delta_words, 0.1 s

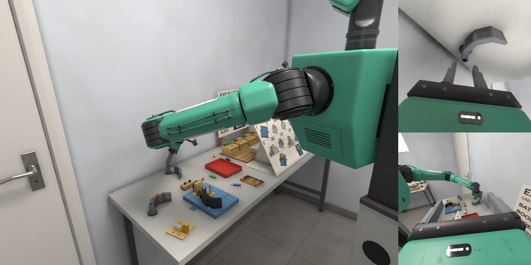R 370 112 1192, -87 7 -48, -48 -5 87, 110. L -184 469 1039, -45 89 1, -3 0 -100, 39. Base. Camera 546, -1 30 95, 100 5 0

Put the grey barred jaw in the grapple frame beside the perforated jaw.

R near 1 tipaway 0 L left 4 down 1 away 4 tipaway 1 tipleft 1 B500500500
